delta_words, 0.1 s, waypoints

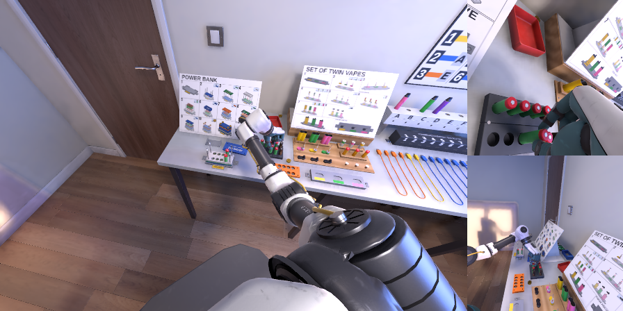R 195 583 573, 20 97 -16, 65 0 76, 4, tips 15 34 124, 16 59 126, 6 46 62, -10 42 56, -22 42 51. Base. Head -32 47. Camera 646, 1 75 66, 100 -2 0

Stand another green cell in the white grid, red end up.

R left 9 up 45 near 2 close 4t501511497i502490497m500500500r500502499l501499501 B500500500 E505502
